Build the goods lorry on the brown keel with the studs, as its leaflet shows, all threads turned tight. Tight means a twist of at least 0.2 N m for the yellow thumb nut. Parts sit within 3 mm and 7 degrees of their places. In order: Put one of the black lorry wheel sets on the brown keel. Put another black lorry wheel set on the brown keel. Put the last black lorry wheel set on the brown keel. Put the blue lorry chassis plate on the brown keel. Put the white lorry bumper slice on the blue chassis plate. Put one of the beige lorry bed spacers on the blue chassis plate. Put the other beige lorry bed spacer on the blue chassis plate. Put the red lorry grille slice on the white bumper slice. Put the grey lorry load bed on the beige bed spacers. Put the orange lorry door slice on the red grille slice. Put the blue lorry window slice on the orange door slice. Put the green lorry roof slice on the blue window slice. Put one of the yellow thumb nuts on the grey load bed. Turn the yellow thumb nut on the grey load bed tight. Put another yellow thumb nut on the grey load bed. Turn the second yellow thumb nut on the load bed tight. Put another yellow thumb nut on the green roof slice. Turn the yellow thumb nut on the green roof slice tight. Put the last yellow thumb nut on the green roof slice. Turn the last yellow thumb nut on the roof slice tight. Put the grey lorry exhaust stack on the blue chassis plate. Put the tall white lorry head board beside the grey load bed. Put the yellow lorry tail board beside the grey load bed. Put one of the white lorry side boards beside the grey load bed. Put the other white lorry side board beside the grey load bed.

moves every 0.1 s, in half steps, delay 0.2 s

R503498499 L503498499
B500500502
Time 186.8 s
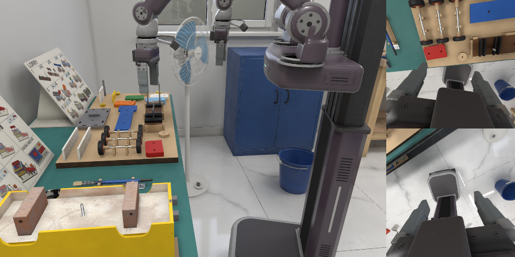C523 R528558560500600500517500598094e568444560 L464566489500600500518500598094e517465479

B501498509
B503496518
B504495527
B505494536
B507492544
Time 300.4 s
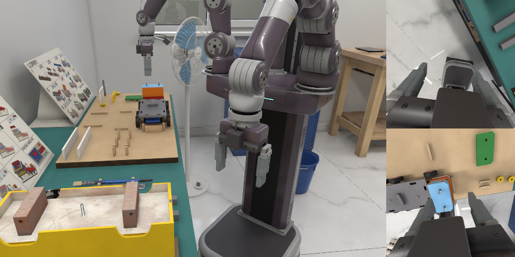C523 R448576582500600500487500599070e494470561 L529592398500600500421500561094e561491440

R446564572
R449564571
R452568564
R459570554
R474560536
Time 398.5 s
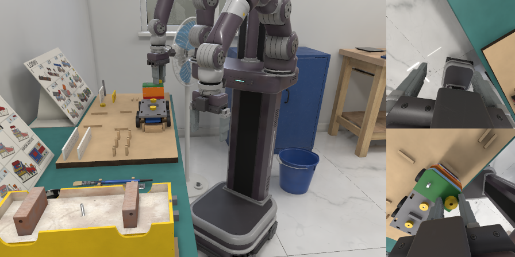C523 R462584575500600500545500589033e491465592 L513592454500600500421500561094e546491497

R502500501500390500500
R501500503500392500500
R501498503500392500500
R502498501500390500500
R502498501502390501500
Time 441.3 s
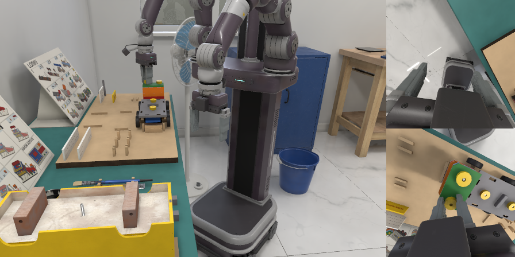C523 R448584574500600500566500425025e483468590 L513592454500600500421500561094e546491497

R501498503500390500500
R501500503500390500500
R502500501500390500500
R502498501500392500500
R502498501502392501500
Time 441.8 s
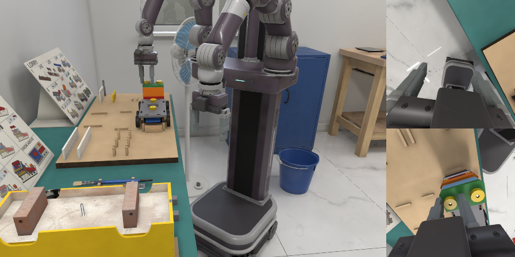C523 R449584574500600500600500510033e483468590 L513592454500600500421500561094e546491497

R502498501502390501500
R502498501500390500500
R502498501500392500500
R502498501500392500500
R502498501500390500500
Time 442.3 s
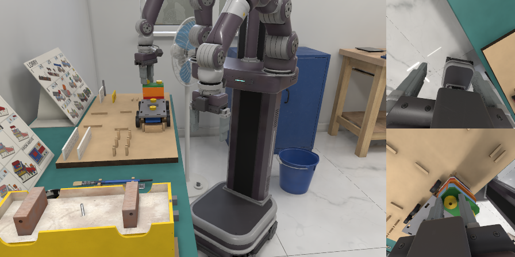C523 R449583573500600500543500590033e483468590 L513592454500600500421500561094e546491497

R501500503500390500500
R501500503500392500500
R502498501500392500500
R502498501502390501500
R502498501502390501500
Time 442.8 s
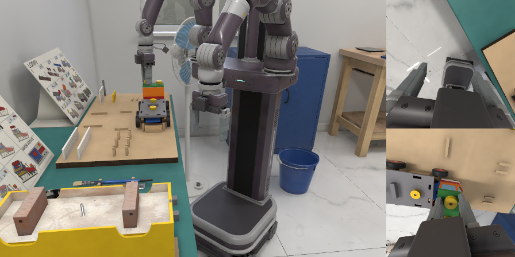C523 R449584574500600500446500584033e483468590 L513592454500600500421500561094e546491497

R502498501500392500500
R502498501500392500500
R501498503500390500500
R502498501500390500500
R502498501499392502500
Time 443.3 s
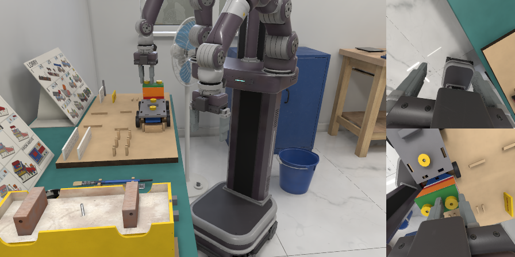C523 R449583573500600500400500497033e483468590 L513592454500600500421500561094e546491497

R502500501499392502500
R501500503502390501500
R501498503502390501500
R502498501500392500500
R502498501500406500483
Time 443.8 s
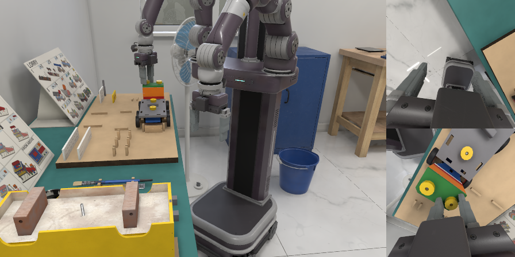C523 R448584574500600500451500413033e483468590 L513592454500600500421500561094e546491497

R502498501500482500500
R502498501500564500500
R502498501499602502500
R502498501499610502500
R502498501498610499500
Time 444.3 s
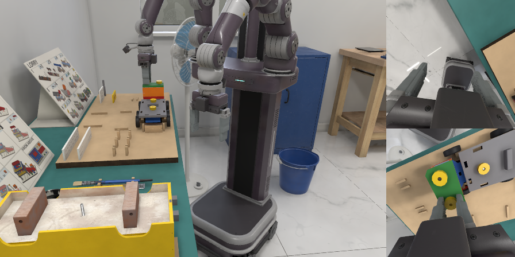C523 R448584573500600501486501401025e483468590 L513592454500600500421500561094e546491497

R504498502498608499500
R504498502500608500500
R503498504500610500500
R503498504500610500500
R503498504500610500500
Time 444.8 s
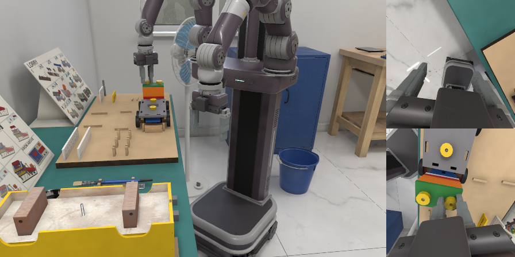C523 R448584573500600500408500461025e483468590 L513592454500600500421500561094e546491497

R504498502500610500500
R504498502500608500500
R504498502498608499500
R504498502498610499500
R504498502500610500500
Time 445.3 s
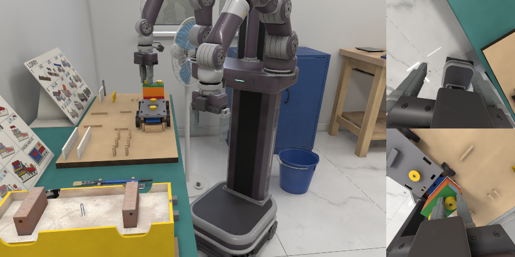C523 R448584573500600500419500558025e483468590 L513592454500600500421500561094e546491497

R504498502498610499500
R504498502498608499500
R504498502500608500500
R504498502500610500500
R504498500498610499500
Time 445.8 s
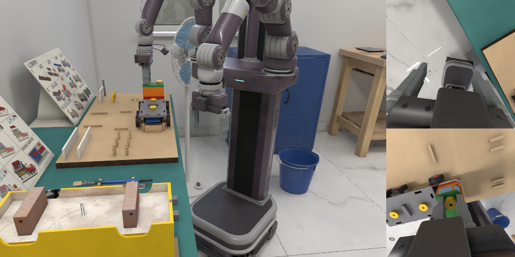C523 R448584574500600500508500600025e483468590 L513592454500600500421500561094e546491497

R504498500498610499500
R504498500500608500500
R504498500500608500500
R504498500498608499500
R504498500498610499500
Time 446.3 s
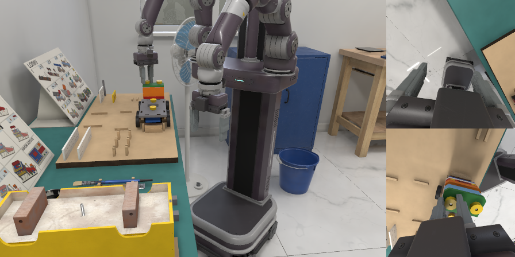C523 R448584574500600500589500545025e483468590 L513592454500600500421500561094e546491497

R503498499500610500500
R503498499500610500500
R503498499500602500500
R503498499500564500500
hold
